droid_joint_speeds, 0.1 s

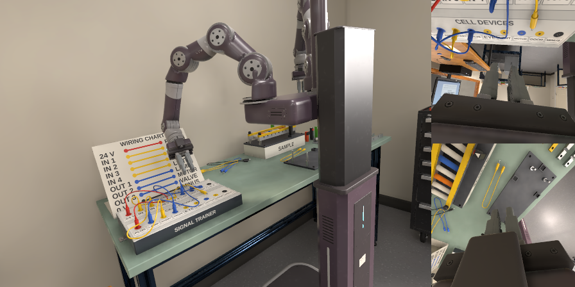R joints 41 13 6 123 0 38 3, 300 -398 1179, 1 0 -100, -70 -71 0, 13. L joints 34 42 51 70 144 -62 -16, 207 427 978, -75 13 -65, -20 -98 4, 21. Torso joints 876. Base. Camera -532 777 1240, 82 -54 -22, -57 -82 -12

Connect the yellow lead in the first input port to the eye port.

[-0.01, -0.01, 0.00, 0.00, 0.00, 0.00, 0.01, 0.86, -0.11, 0.27, 0.02, -0.16, 0.44, 0.12, 0.38, 0.78, -0.001, 0.000, 0.000, 0.00]
